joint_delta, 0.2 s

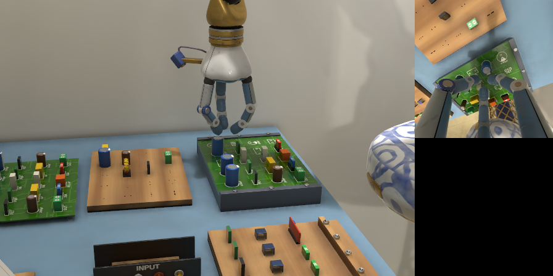R joints -24 32 -48 113 33 50 105, 462 -94 91, -1 3 -100, -83 -55 -1, 18, tips 0 -17 146, 15 8 146, -15 8 146. Torso joints 480. Base. Camera 604 848 455, -11 -92 -38, -99 11 1

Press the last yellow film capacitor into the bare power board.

R555575524370522554512503t500499501i501500500m499501501 B500500500
